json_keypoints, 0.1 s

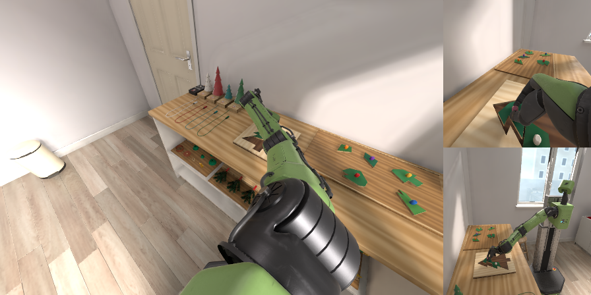R 331 -736 68, 4 -50 -86, -99 -12 2, 3, tips 15 33 124, 16 58 125, 7 45 63, -10 43 55. Base. Head -49 46. Camera 103 -61 562, 46 -52 -72, -75 -66 0
{"arm": {"points": [326.0, -675.9, 172.2, 342.6, -734.6, 68.2, 319.8, -737.3, 68.6], "thumb": [15.4, 33.3, 124.1], "index": [15.8, 57.8, 125.4], "middle": [6.9, 44.8, 62.8], "ring": [-10.1, 43.2, 55.4]}, "base": [0.0, 0.0, 0.000], "head": [-0.849, 0.799]}

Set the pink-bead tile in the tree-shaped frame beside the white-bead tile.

{"arm": {"points": [325.6, -673.3, 157.1, 338.9, -731.8, 52.6, 319.0, -733.5, 53.0], "thumb": [16.2, 47.7, 119.2], "index": [18.1, 43.7, 120.4], "ring": [-10.1, 43.3, 55.3]}}
